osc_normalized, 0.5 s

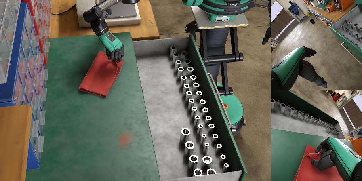R 376 -627 167, 5 -9 -99, 60 80 -4, 14, tips 15 26 124, 15 67 125, 7 43 71, -10 40 65, -21 39 59. L 566 -16 301, 0 0 -100, -100 0 0, 96, tips 15 12 123, 21 -106 124, 4 -106 125, -13 -107 122, -28 -104 102. Camera 1527 -684 1181, -68 9 -73, 13 99 0

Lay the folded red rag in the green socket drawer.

[0.016, 0.007, 0.209, 0.019, -0.001, -0.124, 0.68, 0.000, 0.000, 0.000, 0.000, 0.000, 0.000, 0.002, -0.003, 0.015, 0.000, 0.000, 0.000, 0.000, 0.000, 0.000, 0.000, 0.000, 0.000, 0.000, 0.000, 0.000, -1.00, 0.000, 0.000, 0.000, 0.000, 0.000, 0.000, 0.000, 0.000, 0.000, 0.000, 0.000, 0.000, 0.000, 0.000, 0.000]
